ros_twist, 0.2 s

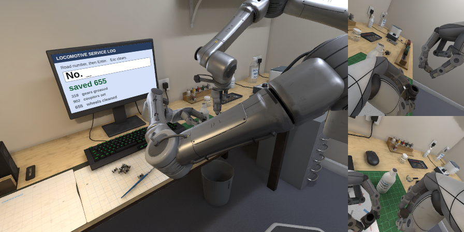R 495 116 168, 0 0 -100, 66 -75 0, 17, tips 15 30 134, 26 62 135, 7 63 135, -11 47 61. L 519 175 107, -83 -38 -42, -41 91 0, 18, tips 16 -33 134, 26 -67 135, 7 -68 135, -11 -47 60. Camera -21 658 505, 76 -48 -44, -56 -83 -8

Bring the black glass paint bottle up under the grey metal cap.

right_twist: {linear: {x: 0.002, y: -0.002, z: 0.000}, angular: {x: 0.00, y: 0.00, z: 0.00}}
right_gripper: {position: 0.002}
right_thumb: {thumb_x: 0.000, thumb_y: 0.000, thumb_z: 0.000}
right_index: {index_x: 0.000, index_y: 0.000, index_z: 0.000}
right_middle: {middle_x: 0.000, middle_y: 0.000, middle_z: 0.000}
right_ring: {ring_x: 0.000, ring_y: 0.000, ring_z: 0.000}
left_twist: {linear: {x: -0.009, y: -0.108, z: 0.010}, angular: {x: -0.01, y: 0.03, z: -0.39}}
left_gripper: {position: 0.004}
left_thumb: {thumb_x: -0.005, thumb_y: 0.030, thumb_z: 0.015}
left_index: {index_x: 0.004, index_y: -0.014, index_z: 0.008}
left_middle: {middle_x: 0.003, middle_y: -0.013, middle_z: 0.005}
left_ring: {ring_x: 0.000, ring_y: 0.000, ring_z: 0.000}
